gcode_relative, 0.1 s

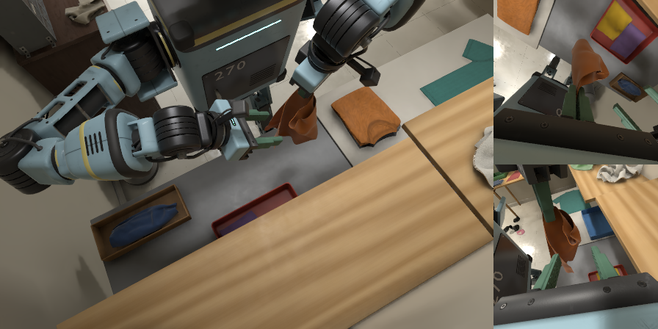R 347 -77 482, 7 81 -58, 100 -8 0, 55. L 313 32 499, -20 -6 -98, 34 -94 -1, 3. Base. Camera 610 -234 1045, -35 13 -93, 47 88 -6

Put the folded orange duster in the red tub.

T1 G91 G1 X0.4 Y2.7 Z-2.5
T2 G91 G1 X0.0 Y0.0 Z0.0 A0.0 B0.0 C0.0 S3.3
